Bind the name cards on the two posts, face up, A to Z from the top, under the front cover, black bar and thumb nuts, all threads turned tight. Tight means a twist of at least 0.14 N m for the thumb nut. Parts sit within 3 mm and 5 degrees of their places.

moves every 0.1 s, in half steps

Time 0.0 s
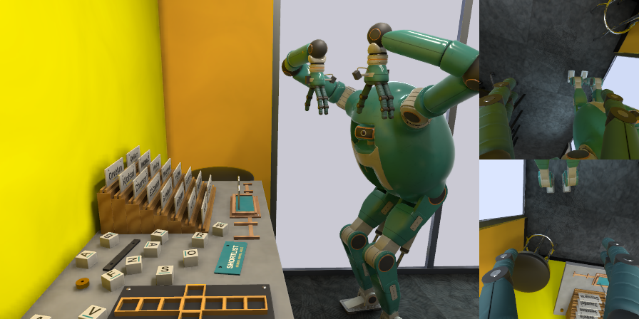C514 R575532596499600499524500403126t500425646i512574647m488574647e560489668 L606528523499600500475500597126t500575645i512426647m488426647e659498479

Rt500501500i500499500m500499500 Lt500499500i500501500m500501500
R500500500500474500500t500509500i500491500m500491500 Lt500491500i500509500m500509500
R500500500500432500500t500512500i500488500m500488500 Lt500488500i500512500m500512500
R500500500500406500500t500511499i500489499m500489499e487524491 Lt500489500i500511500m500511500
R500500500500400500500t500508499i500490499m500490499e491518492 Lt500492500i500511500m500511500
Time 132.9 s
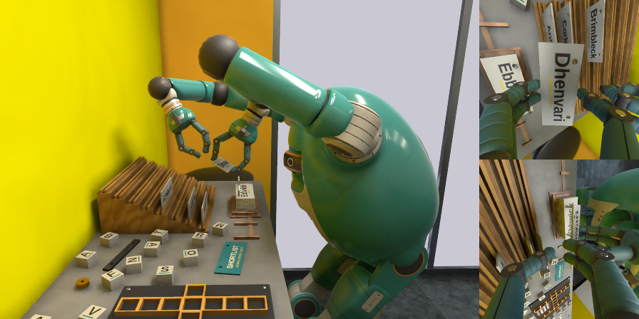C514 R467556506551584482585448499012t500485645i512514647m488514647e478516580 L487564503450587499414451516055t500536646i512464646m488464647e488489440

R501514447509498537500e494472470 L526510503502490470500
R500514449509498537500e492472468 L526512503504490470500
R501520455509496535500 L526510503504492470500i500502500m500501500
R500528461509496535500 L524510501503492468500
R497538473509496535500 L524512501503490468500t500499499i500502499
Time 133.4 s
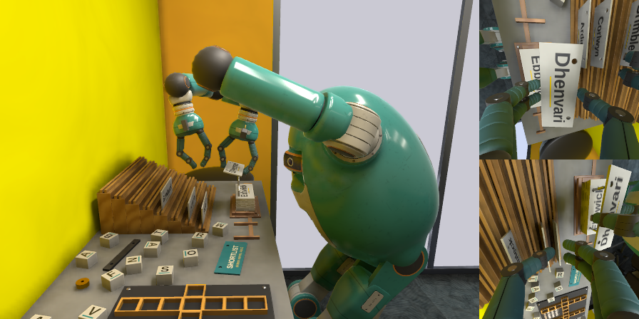C514 R466562493520598491598480499012t500485645i512514647m488514647e476510570 L495568503478598498403478507055t500536646i512465647m488464647e485496436

R495542483509496537500 L526514501504490470500
R493550493509498537500 L526518503504492472500
R494550499509498535500e498494487 L524524503501492476500t500499500
R496542499507498526500e498494487 L518530502501494484500m500501500
R496528499505498517500 L510530500502498492500
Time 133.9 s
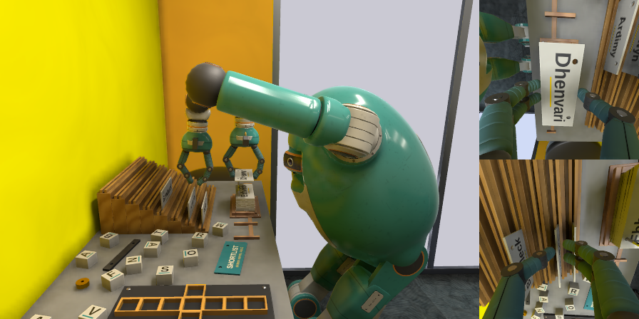C514 R464575492491600499600509501012t500485645i512514647m488514647e475508566 L501574504499600500400499500055t500536645i512465647m488465647e482504434

R498514502502498509500 L504520499
R500504500
hold
hold
hold
R500508502 L498502500
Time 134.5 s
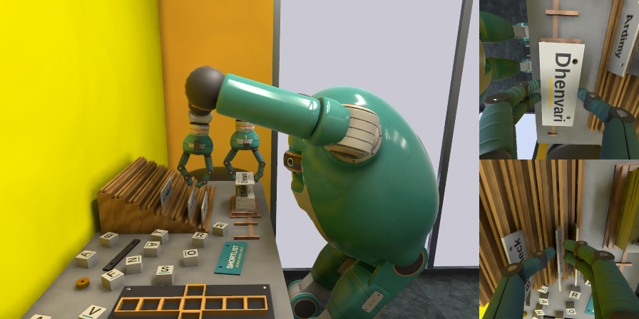C514 R464576492488599500599512501012t500485645i512514647m488514647e475508566 L501576504500600500400500500055t500536645i512465647m488465647e481506434

R498516502 L498506500500498500500
R496522499 L500510502
R496526499 L500512500t500498501
R498524500 L500512500
R498518500 L500512500
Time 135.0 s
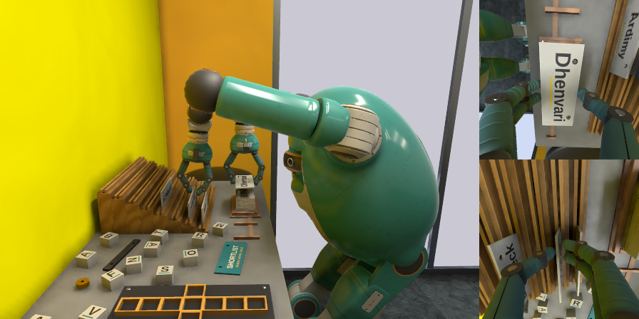C514 R463582492488599500599512501012t500485645i512514647m488514647e474512565 L501578504500600500400500499054t500536646i512465647m488465647e481507434

hold
R500502500 L500502500
Lt500499499
hold
Rt500504500i500495499m500496500 L500502500
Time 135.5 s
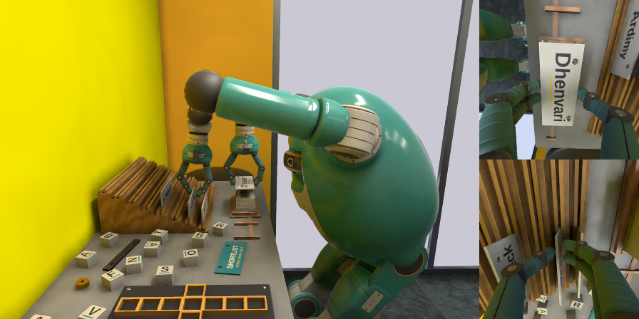C514 R463583492488599500599512501012t500485645i512514647m488514647e474512565 L501579504500600500400500499055t500536646i512465647m488465647e481508434

Ri500494499m500495500 L500512500502500502500
Rt500504500i500494500m500495500 L500522498503500505500
Rt500504500i500495500m500495500 L502524498t500498500
Rt500505500i500495500m500495500 L502522500
Rt500502499i500498499m500498499 L500512500
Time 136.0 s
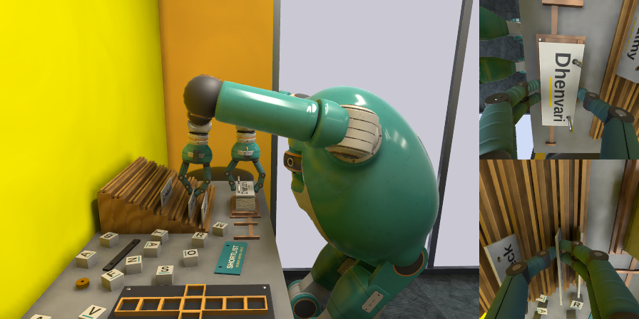C514 R463583492488599500599512501001t500490646i512507647m488508647e474512565 L501585504498600501400498499054t500536646i512465647m488465647e480510435

Rt500507496i500495497m500495497 L498504500
Rt500511494i500491496m500492496
Rt500512494i500490495m500491496
R500498500 Lt500503499i500497499m500496500
R500482500 Lt500511500i500488500m500488500
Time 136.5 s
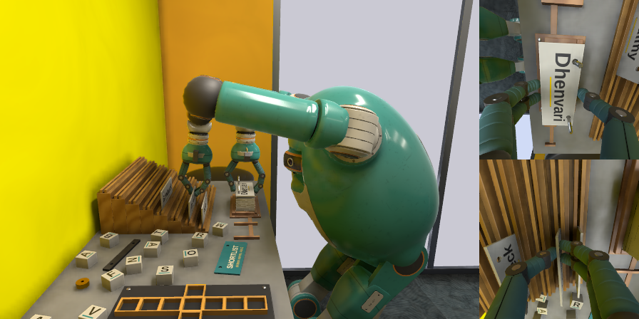C514 R463582492489599500599511501000t500491645i512507646m488507646e474512565 L501585504498600502400498499058t500538645i512463646m488463647e480511435

R498458500 Lt500513500i500487500m500488500
R497434505499500496500 Lt500508500i500492500m500493500
R498422512498502489500e515462517 L500498500i500498500
R495434524496504481500 L500486500
R496458532492504470500 L498472502500500502500t500499500
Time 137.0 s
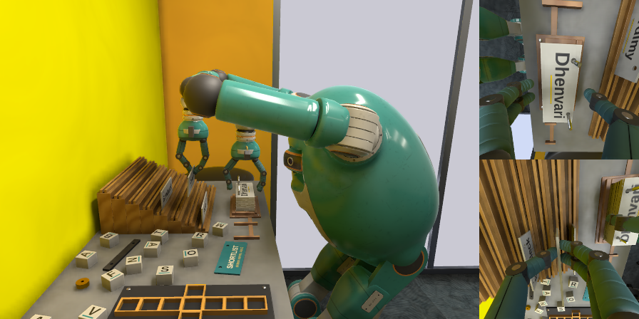C514 R463565495499600497600501499000t500491645i512507646m488507646e477505569 L501583504497600501400497499077t500548645i512454647m488454647e480509434

R493474535491504465500 L489454502500504510500
R492476537491502465500 L482442500498506518500e517448506
R497478536491502465500 L478440499495508524500e519442506
R499482535489504465500 L474444499494510527500e521446508
R501484533491504465500 L471450500496510528500
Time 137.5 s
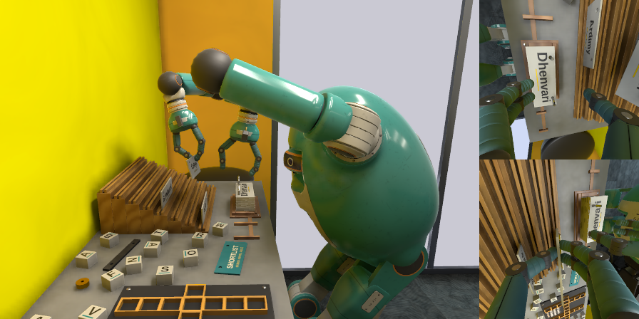C514 R462559505532594487595467498000t500491645i512507646m488507646e478510578 L495567504477597500403477507076t500547645i512454647m488454647e484497435

R508488532491504465500 L471450500496508528500
R514490529490504467500 L472450498496508528500
R519494528493504466500e505514517 L473452501496510528500
R523496527493502466500e505518517 L471454500496510528500
R525496526490502467500e504524519 L469460500494508527500
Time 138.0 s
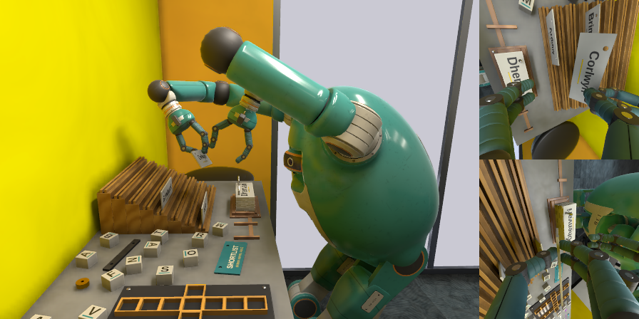C514 R468556513559577478579439499000t500491645i512507646m488507646e479516583 L486554504453588499413453515076t500547645i512454647m488454647e490486436

R523498519493502474500 L467476499494508527500
R516500513495502483500 L465494499496510528500
R507500506498502491500 L464516499497510526500
L465528499497508524500
R500500500 L474528499498506520500
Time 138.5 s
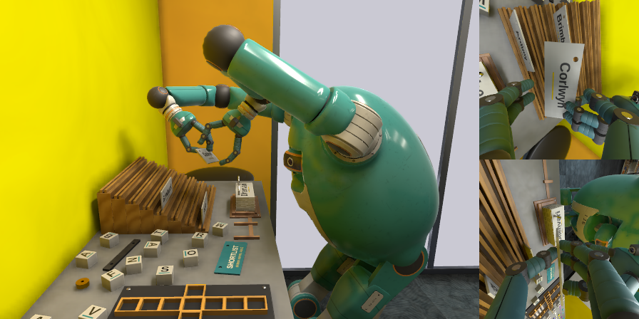C514 R471556515567569475572430500000t500491645i512507646m488507646e480519586 L477555504433574501428435524076t500547645i512454647m488454647e491485439

L484520499498504512500
L492510500499502506500
hold
hold
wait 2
L498500498501500506500t500492500i500508500m500508500
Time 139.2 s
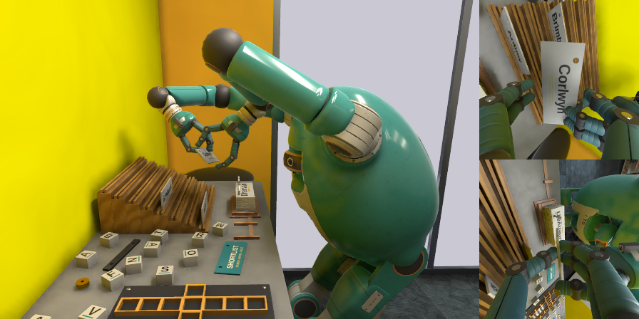C514 R471556515567570475572431500000t500491645i512507646m488507646e480519586 L475557504430571501431432525076t500547645i512454647m488454647e490486440

L498500498502500513500t500499500i500501500m500501500
Lt500494500i500505500m500505500
L500500500501500504500t500495500i500505500m500505500
Lt500495500m500505500
Lt500496500i500505500m500505500
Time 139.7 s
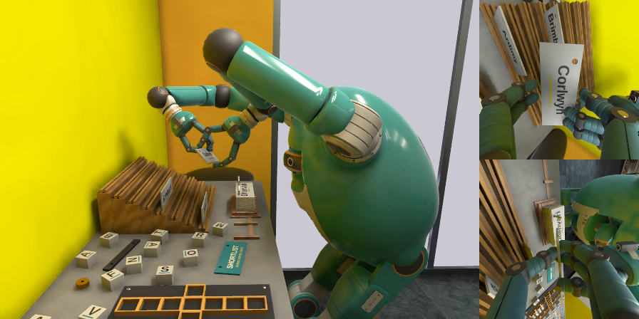C514 R471556515567570475572431500000t500491645i512507646m488507646e480519586 L475557503425566502436427524061t500539645i512461647m488461647e491486442

Lt500497500i500503500
Lt500491499i500506499m500507499
Lt500497500i500502500m500502500
Lt500501500
hold
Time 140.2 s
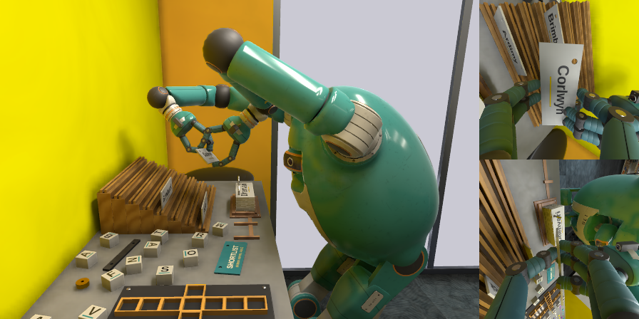C514 R471556515567570475572431500000t500491645i512507646m488507646e480519586 L475557503425566502436427525055t500536645i512464647m488464647e491486442

hold
Rt500508496i500493497m500493497
Rt500503499i500497499m500498499
Rt500499500i500501500m500501500
Rt500498500i500502500m500502500 Lt500499500
Rt500497500i500503500m500503500
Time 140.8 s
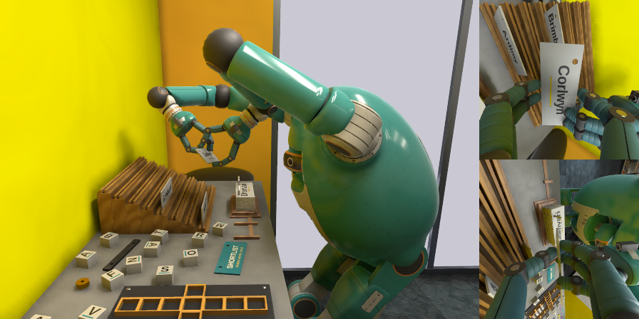C514 R471556515567570475572431500003t500489645i512509646m488509646e480519586 L475557503425566502436427525055t500537645i512465647m488465647e491486442

Rt500497500i500503500m500503500
Ri500504500m500504500
Ri500504500
R498500502t500499500 L500502498e504494501
R487490502502500502500 L511512496498500498500
R476482499503500507500t500499500m500501500 L522520494499498494500t500499500
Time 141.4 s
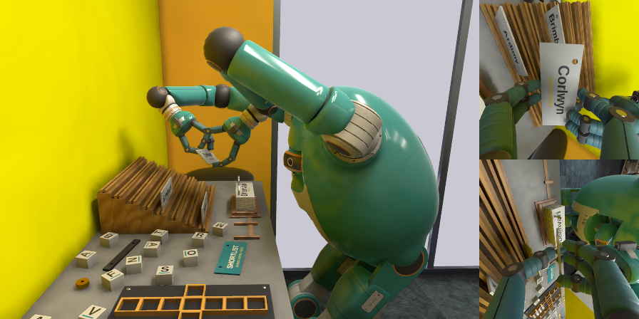C514 R471556516567570475572431500010t500486645i512513646m488513646e480519586 L475558503425566502436427525055t500537645i512465647m488465647e491485442

R470488486505498515500 L530520494501496486500
R471500472507496526500 L533518499503492476500
R471504463508496532500 L531514500504490470500
R474506460508498532500e492474470 L528510502504490468500i500501500
R475510460508498532500e494472470 L528510504504490468500
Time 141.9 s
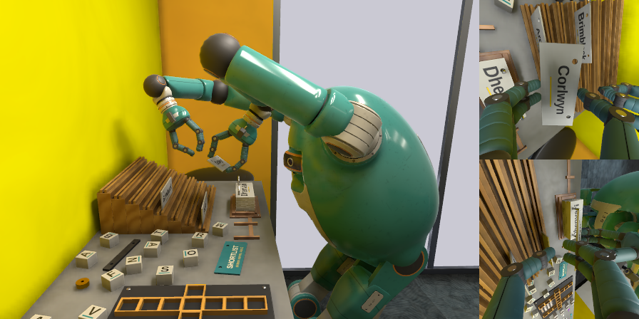C514 R462555508549585481586449498012t500485645i512514646m488514646e478514578 L484563503442582499420443518055t500537645i512465647m488465647e489489440

R475510462509496535500 L526510503502492470500t500498500
R475510462509496535500 L524510503502492470500
R475512462508498532500 L526512503504490468500
R475510462508498532500 L526510503504490468500
R475512464507498534500 L526510501504490468500t500499500
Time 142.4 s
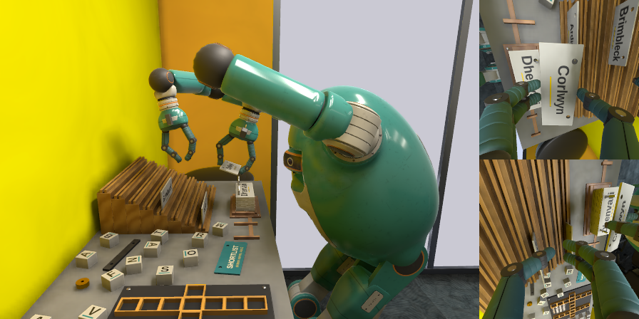C514 R454558498521597490598479498012t500485645i512514646m488514646e476508569 L492566503469595498405469509055t500536646i512465647m488465647e485495437

R478518469508496532500 L526512501504490470500i500502500
R479524475510498533500e499484475 L526514503502492470500
R481530482510498533500 L526518503502492470500e489528492
R484532489508498530500 L524524501503492474500e490528490
R489526494505498524500 L516530501501494484500m500501499e491526496
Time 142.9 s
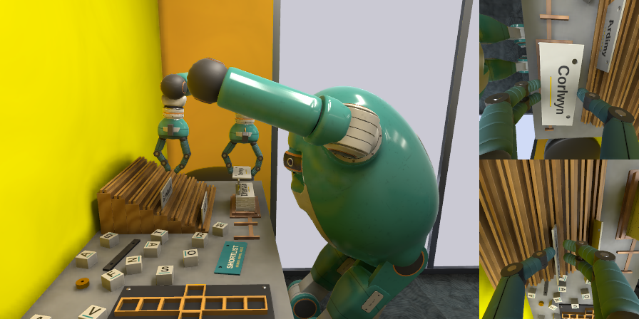C514 R448564492493600498600507500012t500485645i512514646m488514646e476505564 L499570504494600500400494501055t500536646i512465647m488465647e482503433

R494522499503498517500 L510532500500498492500e493520503
L504518501e496510499
R500504500 Lm500501500
hold
R500500500
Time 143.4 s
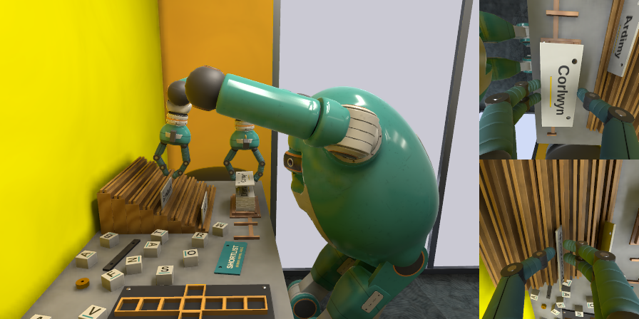C514 R446568491483599500599517501012t500485645i512514647m488514646e475506563 L501575504500600500400500499054t500536646i512465647m488465646e481506434

hold
Li500501499
hold
hold
hold
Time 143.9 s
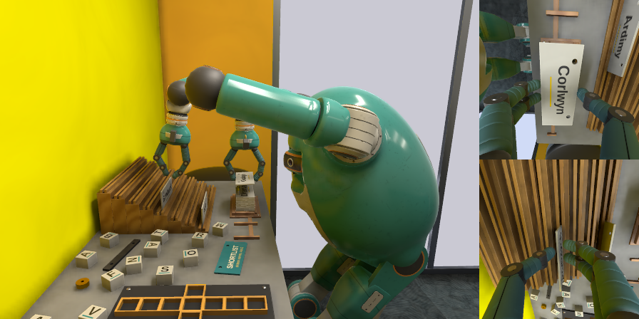C514 R446568492483599500599517501012t500485645i512514646m488514646e475506564 L501575504500600500400500500055t500536646i512465646m488465646e481506434

R498506500 L500504500
R498514500 L500506500500498500500m500501501
R496524499 L500510500i500501501
R496528499 L500512500
R496524501 L500512500
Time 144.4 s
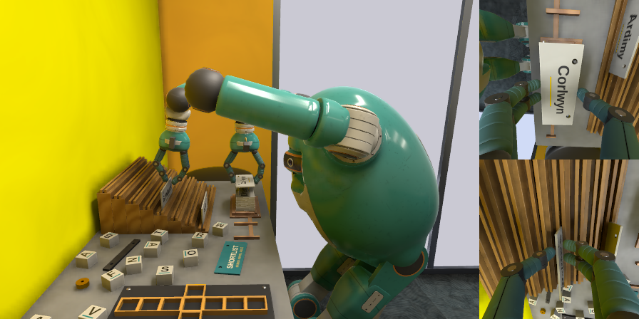C514 R445573491483599500599517501012t500485645i512514646m488514646e475508563 L501578504500600500400500499055t500536646i512465647m488465647e481507434

R496516501 L500510500i500502500
R498508500 L500506500
Lm500502499
hold
L500500500
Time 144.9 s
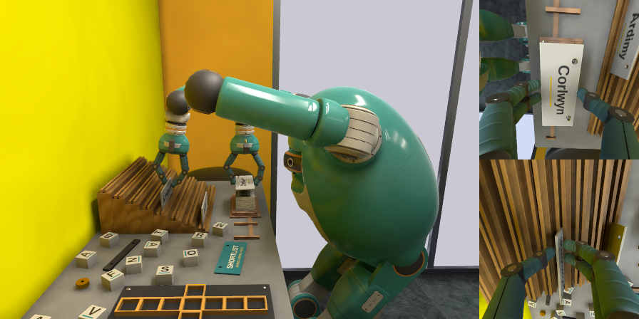C514 R445575491483599500599517501012t500485645i512514646m488514646e474509563 L501579504500600500400500499054t500536646i512465647m488465647e481507434

hold
Lt500498499
Rt500504500i500495500m500495500 L500504500502500500500
L500512500504500503500
Ri500495500m500495500 L500520500i500501499m500501500
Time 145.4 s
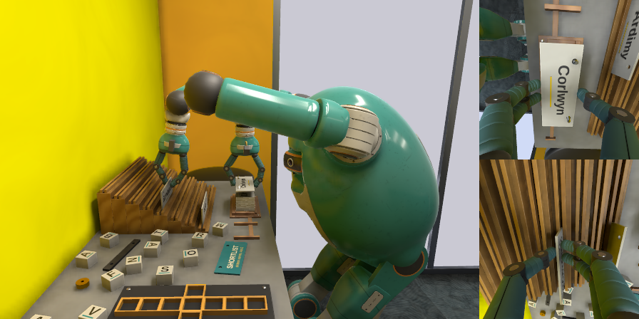C514 R445575491483599500599517501005t500489645i512510647m488510647e474509563 L501581504499600501400499498054t500536645i512465647m488465647e481508434

Rt500504501i500495500m500495500 L500522500t500498500
Ri500495500m500495500 L500518498502502500500
Rt500501499i500499499m500499499
Rt500506496i500496497m500496497 L500502500m500501500
Rt500511494i500493496m500493496
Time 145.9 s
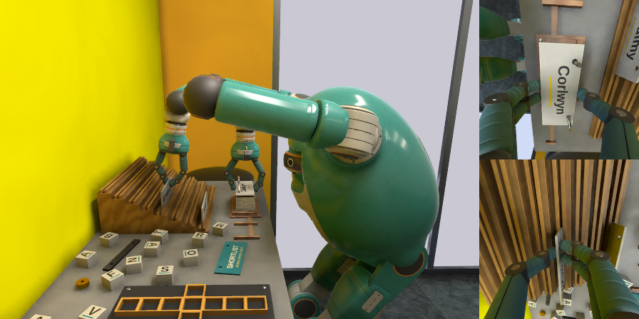C514 R445575491483599500599517501000t500490645i512508646m488508646e474509563 L501584504499600502400499499054t500536645i512465646m488465647e480510434

Rt500512494i500491496m500491496
hold
R502490500 Lt500508501i500492501m500491500
R504470501t500510495 Lt500512500i500487500m500487499
R509446504499500496500 Lt500512500m500489500
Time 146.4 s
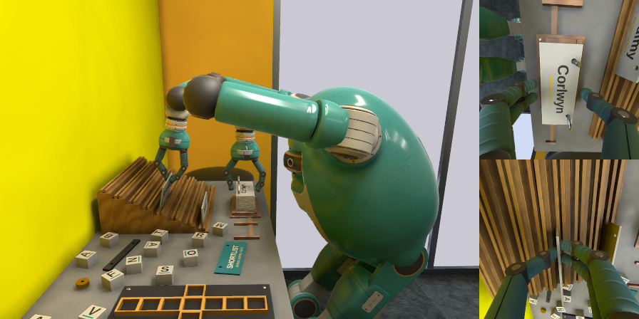C514 R446572492483599500599517501000t500491644i512507646m488507646e475508563 L501584504499600502400499499067t500542646i512459647m488458647e480510434

R518428510498500489500 Lt500505500i500495500m500495500
R525434519496502479500e514472521 L500492500t500501500
R527460526492502470500 L500480500500500502500
R528484530491504465500 L494462501499500506500
R528496532491504463500 L484446501497504514500
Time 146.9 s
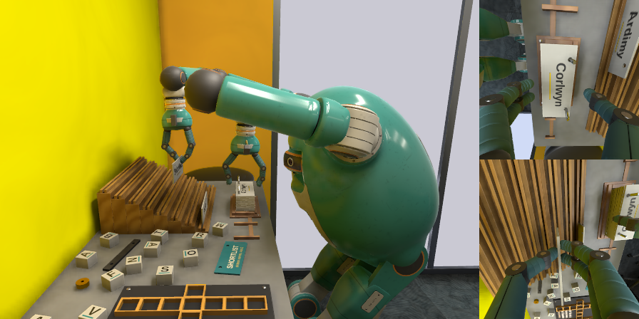C514 R454558498508599493600492498000t500491644i512507646m488507646e477505570 L500577504495600502400495500077t500547646i512453647m488453647e481507434

R528496530491502463500 L477440501498508522500
R527496530491502463500 L476446499497508526500
R528498532491504463500 L472450498494508527500
R528498532491504463500e504520529 L469450500494510527500
R527498530491504465500e505518526 L471450500496510528500
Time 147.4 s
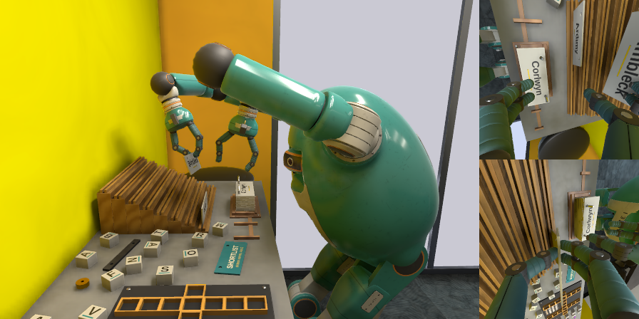C514 R462557507541590484591458498000t500491644i512507646m488507646e478511578 L492562504470595499405470509077t500547646i512454647m488453647e486494435

R527498530491502465500e505520524 L472452498496508528500
R528500530491502463500 L474456499496508528500
R528496532491504463500 L471458500496510530500
R525500528492502470500 L469472500494510527500
R518498520494502478500 L465488499494508527500
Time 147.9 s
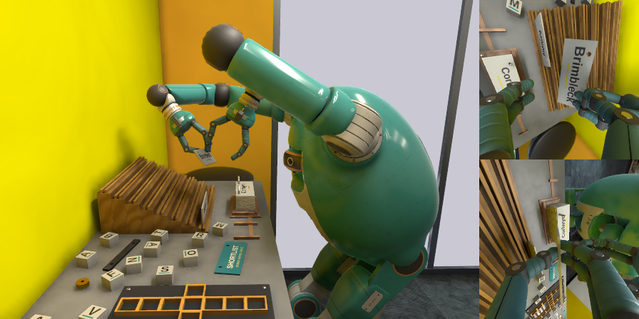C514 R470556514564573476575434500000t500491644i512507646m488507646e480517585 L484552504448586499416449517077t500547646i512454647m488453647e491485436

R512500513497502485500 L464508499496508528500
L464524499497508526500
L469528500498508522500
L480522500497506516500
L490514500498504510500
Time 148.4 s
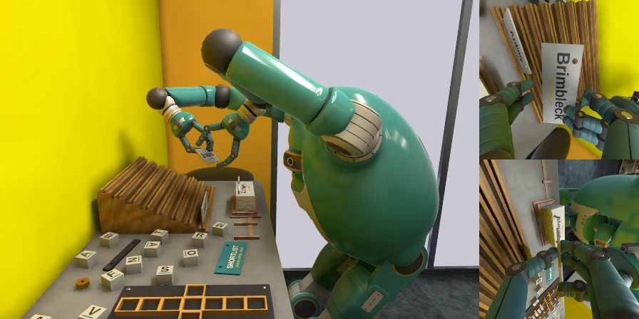C514 R471556515569568475571429501000t500491644i512507646m488507646e480519586 L475556504431572500430433525077t500547646i512454647m488453647e490486440

L496506499e504496503
hold
hold
hold
hold
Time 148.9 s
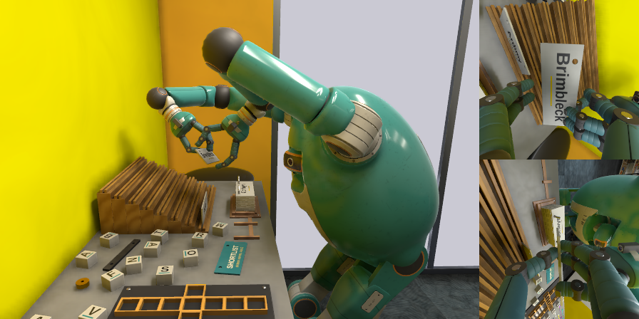C514 R471556515568568475571429501000t500491644i512507646m488507646e480519586 L475557503429571501432432525077t500547646i512454647m488453647e490486440

L498502500503500507500t500496500i500504500m500504500
L498504500506502511500t500489500i500511500m500511500
Lt500496500i500502500m500503500
Lt500499500i500502500m500502500
Lt500499500i500501500m500501500
Lt500493499i500506499m500506499
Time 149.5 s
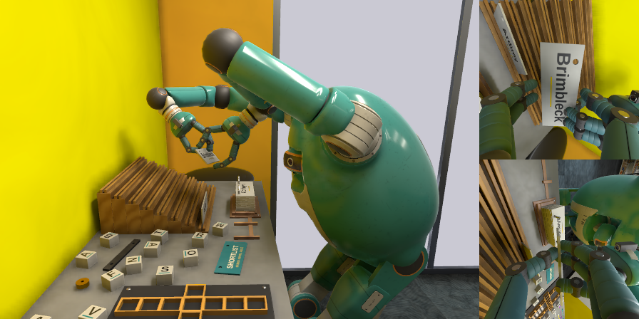C514 R471556515568568475571429501000t500491644i512507646m488507646e480519586 L475557504426567503435428524065t500541646i512459647m488459647e490486441

Lt500497500i500503500m500503500
Lt500498500i500502500
Lt500493499i500506500m500506500
Lt500487498i500510499m500510499
Lt500487498i500510499m500510499
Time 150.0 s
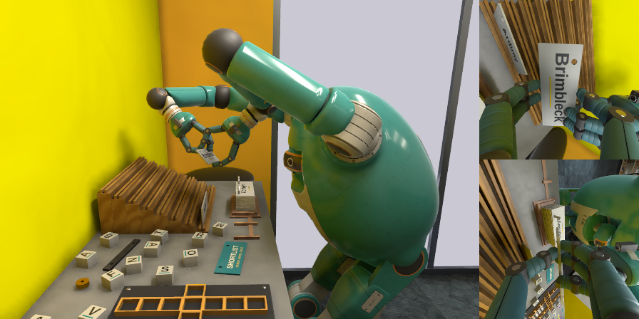C514 R471556515568568475571429501000t500491644i512507646m488508646e480519586 L475557504426567503435428524053t500535645i512465647m488465646e490486441

Lt500502500i500499500m500499500
Rt500507497i500493497m500493497 Li500499500m500499500
Rt500502499i500498499m500498499 Lt500502500
Rt500499500i500501500m500501500 Li500501500
Rt500498500i500502500m500502500 Lt500500501
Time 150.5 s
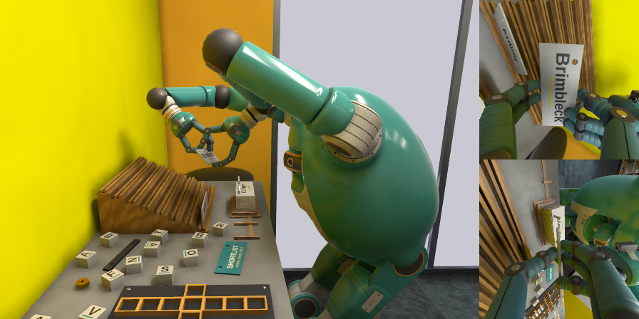C514 R471556515568568475571429501002t500490644i512509646m488509646e480519586 L475557503426567503435428524056t500537645i512464647m488464647e490486441

Rt500497500i500503500m500503500
Lt500499500
Ri500503500m500503500
Rt500499500i500503500m500503500
R498498500t500498501 L502502500
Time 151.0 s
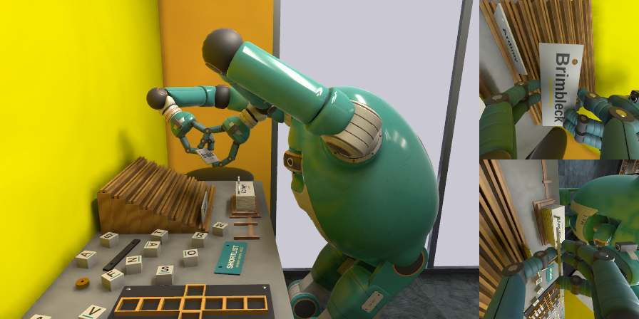C514 R471556515568568475571429501008t500487644i512513646m488513646e480519586 L475557504426567503435428524055t500537646i512465647m488464647e490486441

R484490499 L513512497500500498500
R471482492t500498501 L526522493501498494500
R468492459503498507500e479488451 L534524495502494482500
R474508429505498515500e474486436 L535520499502490472500t500499500
R496516428507496526500e485484454 L533514501503490466500
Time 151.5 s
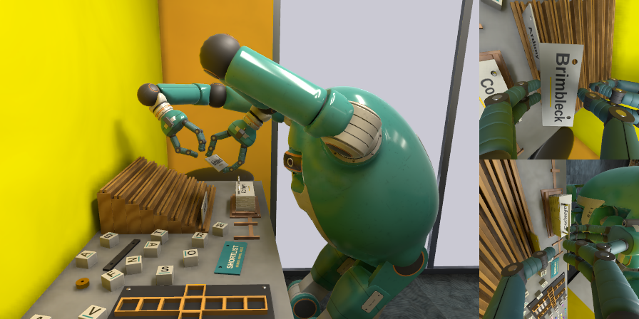C514 R465555507565572477574433500011t500485645i512513646m488513646e476517576 L482562503435576501426436521055t500537646i512465647m488464647e489489441

R516516440509496535500e497476477 L532510503503490464500
R525518450511496537500e501470484 L532510504503490466500
R525522456511496535500e501472484 L530512504503488466500
R521528466509496535500e501476486 L528510504503490466500i500501500
R517538475509496537500e500484488 L530512502503490464500
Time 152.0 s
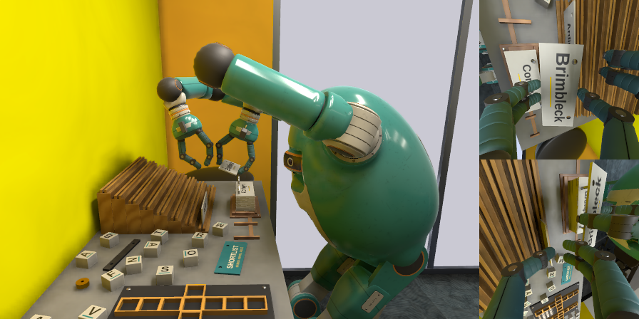C514 R470563493535593488593464498011t500485645i512513646m488514646e476511570 L492566503466594499406467510055t500537646i512465647m488464647e486494437

R513546486511496537500e502482490 L530510502503490464500t500499500
R511552494511496537500 L528514502503490466500
R511554498509496535500 L528518502503490468500
R510554500510496533500 L528526502503490468500t500498500i500502500
R508544500508496528500 L522532501502492478500
